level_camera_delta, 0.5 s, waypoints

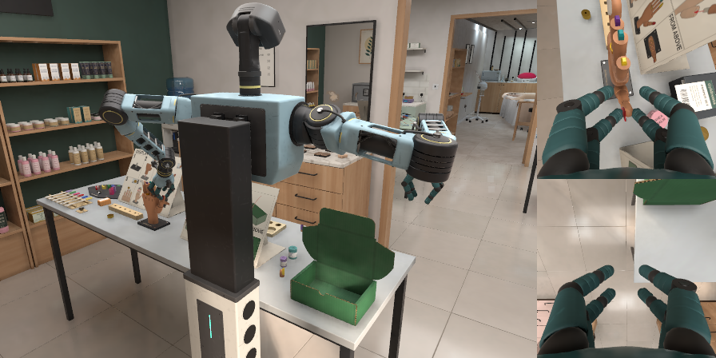R 463 401 1067, 0 100 0, -81 0 59, 31, tips 19 -24 131, 19 24 131, -19 24 131, -19 -24 131. L -477 544 1525, -31 83 46, 72 -11 69, 32, tips 19 24 131, 19 -24 131, -19 -11 132, -19 15 133. Base. Camera 1515, 0 30 95, 100 1 0

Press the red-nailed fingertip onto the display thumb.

R499500501500500500501t500500500i500500499m500500499r500500499 L498504501502499502500i500500500m500509497r500487496 B500500500
